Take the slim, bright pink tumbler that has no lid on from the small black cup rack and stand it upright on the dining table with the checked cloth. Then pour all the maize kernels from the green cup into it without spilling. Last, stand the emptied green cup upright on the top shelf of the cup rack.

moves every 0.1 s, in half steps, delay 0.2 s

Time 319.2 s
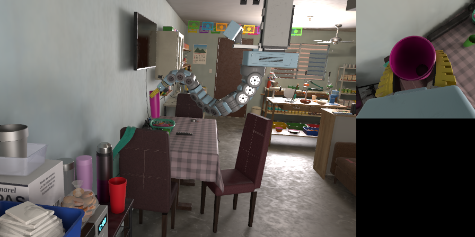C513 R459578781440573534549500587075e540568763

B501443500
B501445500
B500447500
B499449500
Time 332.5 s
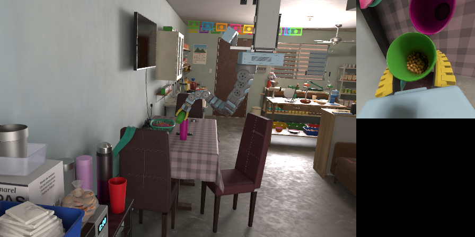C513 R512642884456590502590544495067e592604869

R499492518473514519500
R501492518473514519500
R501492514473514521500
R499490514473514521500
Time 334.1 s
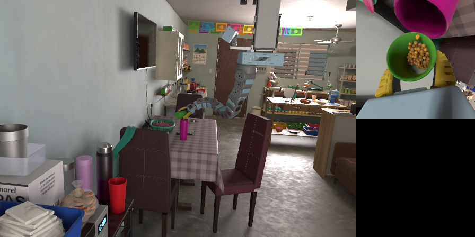C513 R512637895417548473553557437067e607621875

R506496506489506512500
R504496506489506512500
R504496506489506512500
R504496506489506512500
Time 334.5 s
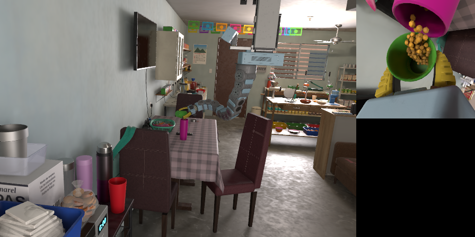C513 R513636896412538473545556430067e609624874

R506496506489506512500
R504496506489506512500
R506498506489506512500
R506498506489506514500
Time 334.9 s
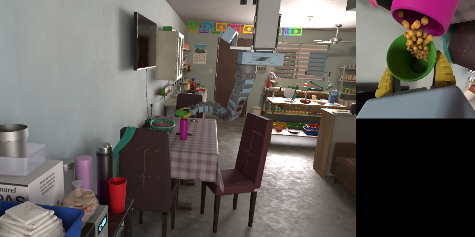C513 R514636897408530474538554425067e611628872

R508498506489506514500
R506498506489506514500
R506498508489506514500
R506498506491506512500
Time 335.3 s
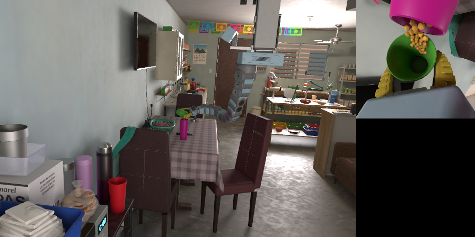C513 R515635899404517476529550419067e612632870

R504498502496504508500
R502498500
R500498502500500500500
hold
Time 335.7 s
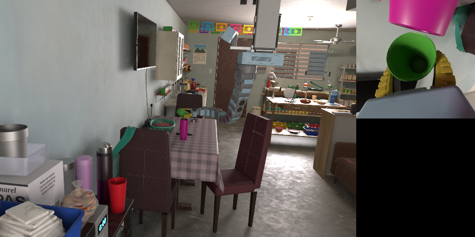C513 R516635900403509479522548415067e613635867

hold
hold
hold
R496480490506496498500
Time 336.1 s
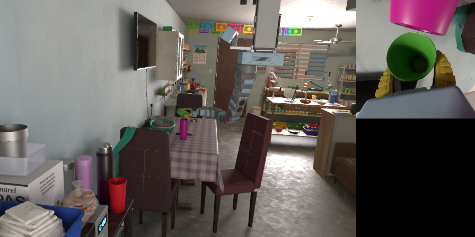C513 R516635900403509479523548415067e613635867

R493462482512492495500
R487462473522488491500
R485476467528484489500
R484480463530482489500
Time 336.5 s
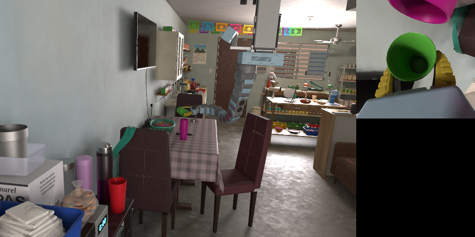C513 R516630898403512477526551418067e613633868

R486484463531484487500
R484484463531484487500
R484482463530482489500
R484482463530482489500
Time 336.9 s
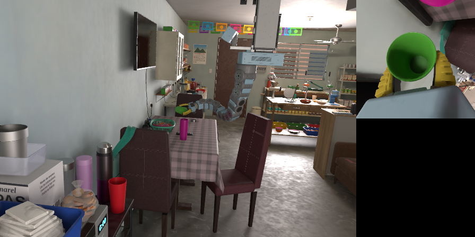C513 R512625889409529471541567438067e610627870

R486484463532482489500
R484482463532482489500
R481484465532482489500
R482484463532482491500
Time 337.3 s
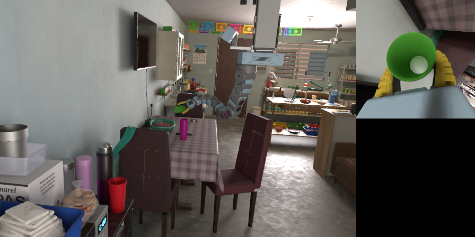C513 R509621881416544469554575462067e606620872

R481480465532482491500
R481480467532484491500
R479480467532484491500
R479482465532482493500
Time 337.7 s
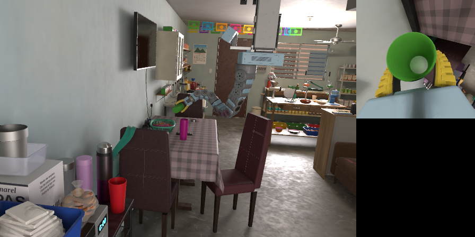C513 R504618873423557471562577489067e599612872

R477482467532482493500
R477482467532484493500
R477482467532484493500
R477484467532484493500e468458491
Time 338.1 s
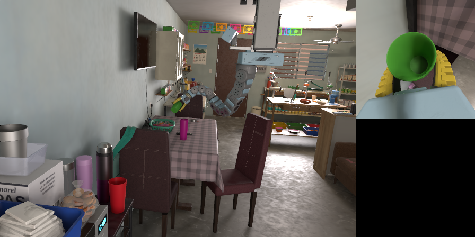C513 R501614867429567477566574513067e591604871

R477482469534484495500e474452493
R475482469534482495500
R475484467534484495500
R473486469534484497500
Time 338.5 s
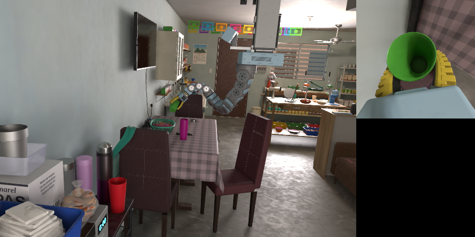C513 R495610860435574486566565539067e584596869

R473488469534484497500e473460477
R471490469532484497500e473464475
R471492469534484497500e471476467
R471496469534484499500
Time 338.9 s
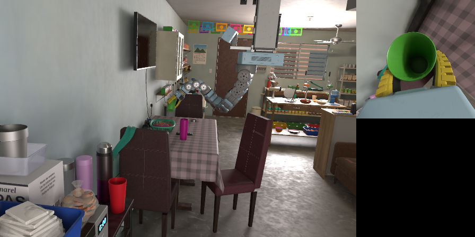C513 R489607852438578500560548565067e577588863

R471498469534484499500
R471500469534484499500e468502457
R469498469534484499500e470510451
R469498469534484501500e470510455
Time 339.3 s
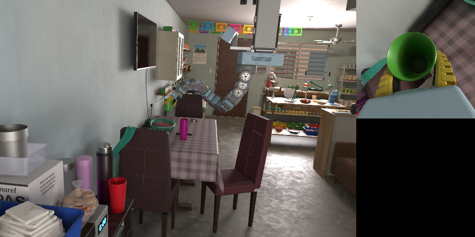C513 R483606846438578510552531580067e570584855

R471498471534484501500e474514453
R477500475528488501500e478516459
R481498481520492501500e485510469
R490500490510494500500
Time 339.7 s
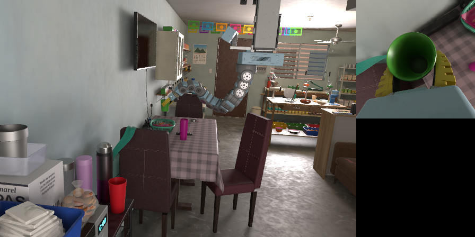C513 R476606838436573523540506592067e564587845

R498500496504498502500
hold
hold
hold
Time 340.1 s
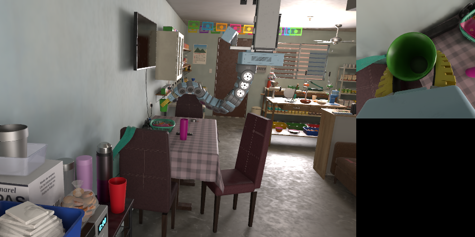C513 R474606836434570526537500593067e562588841

B500503500
B500507500
B500512500
B500517500
B500522500
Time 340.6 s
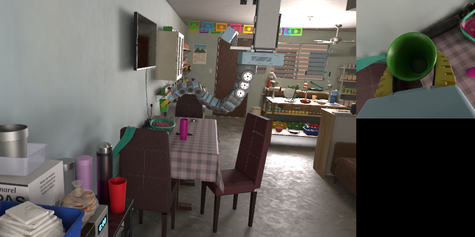C513 R474606835434570526537500593067e562588839

B500526500
B500530500
B500535500
B500539501
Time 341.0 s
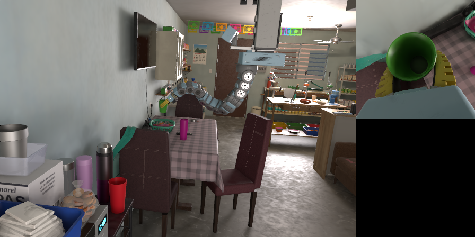C513 R473606828434570526537500593067e561588830

B500544501
B500547500
B500551500
B500554500
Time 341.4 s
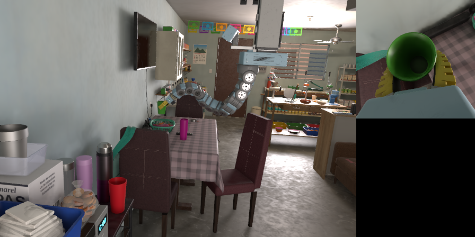C513 R471606809434570526537500593067e559588813

B500558500
B500561501
B500563501
B500565500
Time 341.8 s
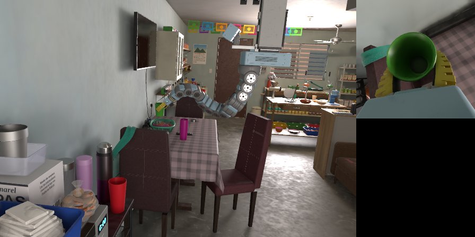C513 R468606786434570526537500593067e556588790

B500568500
B500570501
B500571501
B500572500
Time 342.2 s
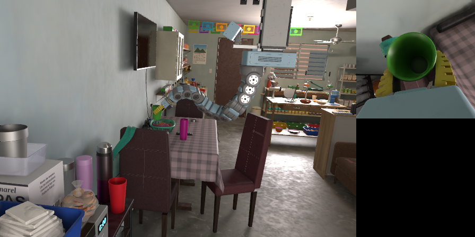C513 R465606757434570526537500593067e553588761

B500573500
B500574500
B500574501
B500574501
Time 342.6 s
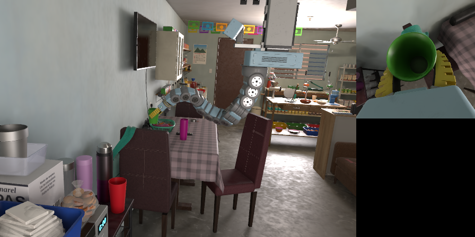C513 R461606725434570526537500593067e549588729

B500573500
B500573500
B500572501
B501571501
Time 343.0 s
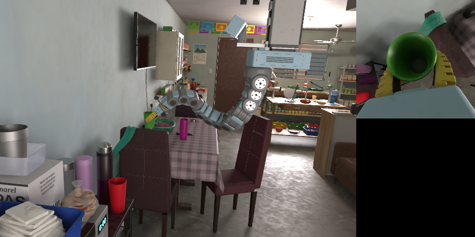C513 R457606692434570526537500593067e545588697

B501569500
B500567500
R500500502 B500564500
B500562500
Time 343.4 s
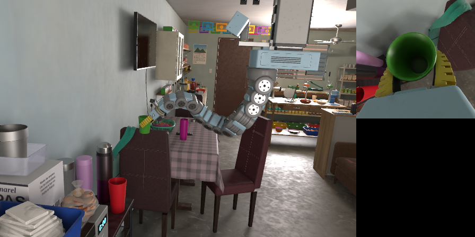C513 R454606664434570526536500593067e542588665

B500559501
B501556501
R500500500 B501553500
B500550500
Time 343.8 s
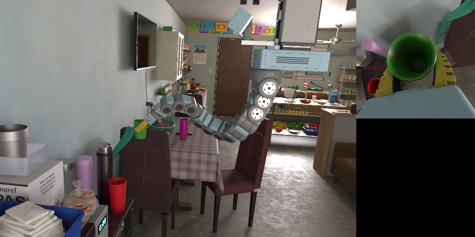C513 R451606636434570526536500593067e539588638

B500545500
B500541500
B500537500
B500533501
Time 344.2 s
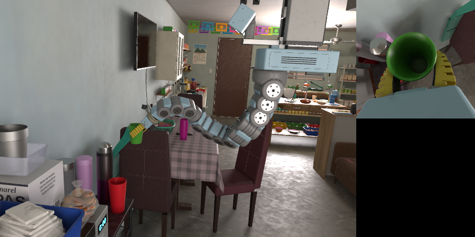C513 R448606611434570526536500593067e536588616

B500529501
B501524500
B501519500
B500515500
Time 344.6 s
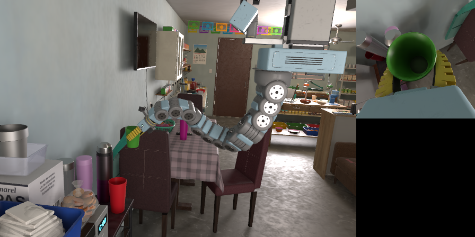C513 R446606596434570526536500593067e534588601

B499510500
B500505500
hold
hold
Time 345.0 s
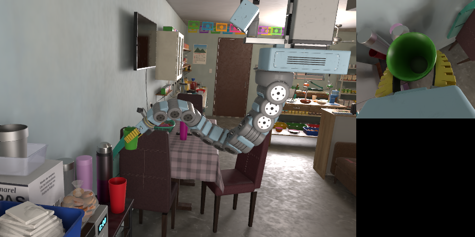C513 R446606589434570526536500593067e534588594

hold
hold
R489500474500496500500
R476500443500490500500
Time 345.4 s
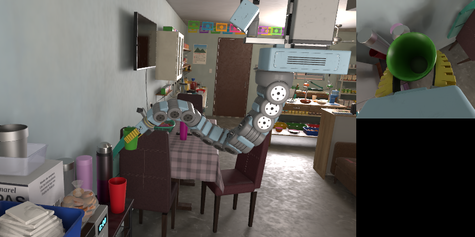C513 R445606589434570526536500593067e533588594

R465498418500486500500
R460498406500484500500
R458498396500482500500
R458498396500484502500
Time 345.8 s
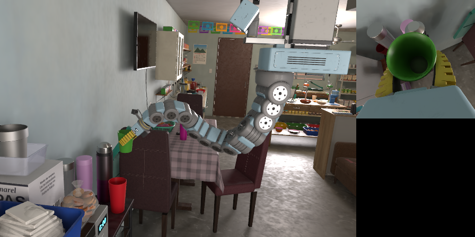C513 R439606576432571520529500596067e529588587

R458498398500484502500
R458496398502484502500
R458504398502484502500
R462520404500486502500
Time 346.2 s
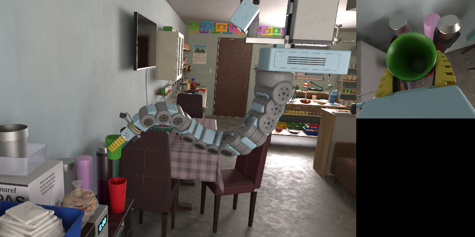C513 R431607556431571512518500598067e520588572

R473554431500490502500
R486584459
R495602478
R497606488500498504500
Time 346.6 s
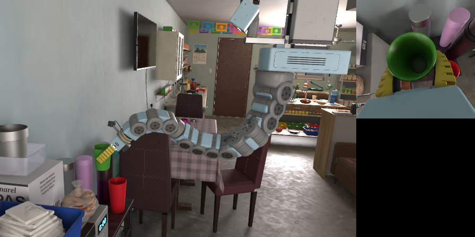C513 R423615536430571505508500600067e515591556

R496604492
R498606494
R500606492
R500606494
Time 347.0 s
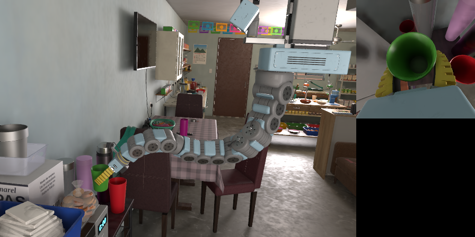C513 R422636533430571505507500600067e518605552

R498606494
R498604492
R498592494500500502500
R500580496
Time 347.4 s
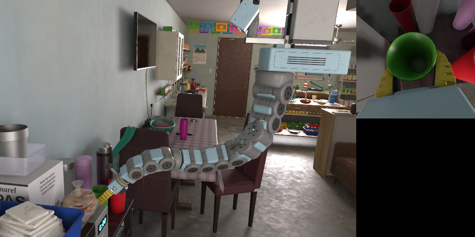C513 R421663531430571505507500600067e521616547

R502560498
R502542500
R500524502
R498510500500500500521
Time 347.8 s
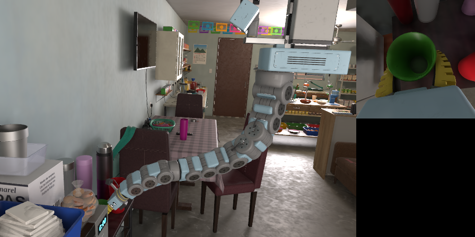C513 R421679531429571505507500600067e522623540

hold
hold
hold
hold
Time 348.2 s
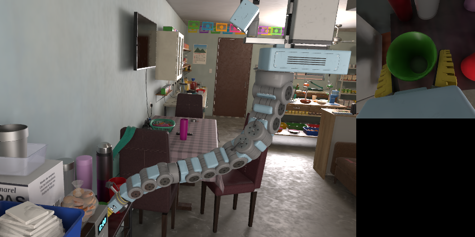C513 R421681531429571505506500600091e521624539

R500502500
hold
hold
hold
R518480503
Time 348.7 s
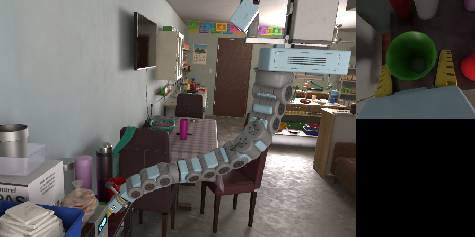C513 R421682531429571505507500600092e521624539

R538460502
R548454498e536492556
R546448494498500502500e532478555
R548446494e528470555
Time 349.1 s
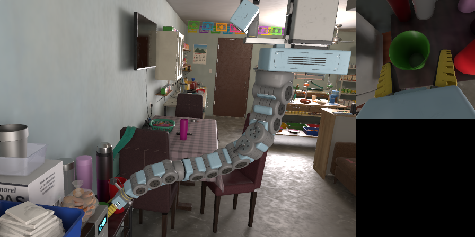C513 R425677531430571506507499600092e525625544

R554444494e526470553
R556442492
R552452494500498498500e523484535
R538462496e521498521
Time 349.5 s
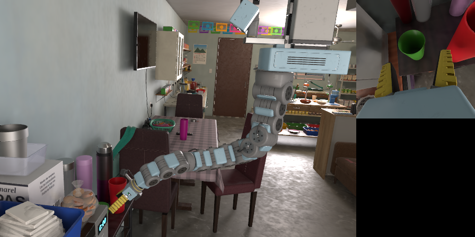C513 R439664530429570506508500600092e532619556

R520478499e510502508
R504490498
hold
hold
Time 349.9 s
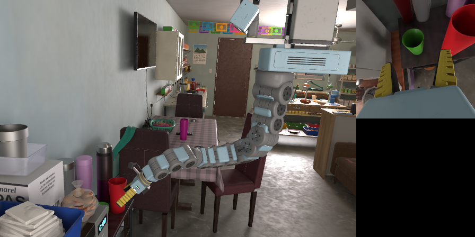C513 R446656530429570505507500600092e537618562

hold
hold
hold
hold
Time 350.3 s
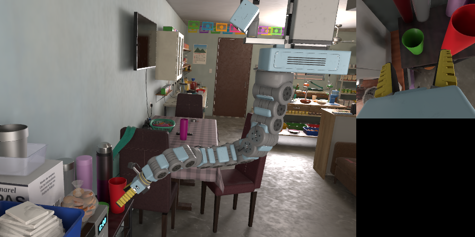C513 R446657530429570505507500600092e536618562

hold
hold
hold
hold
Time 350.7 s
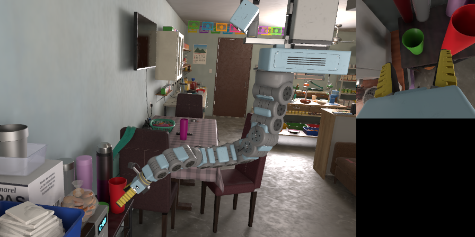C513 R446657529429570505507500600092e536618562

done
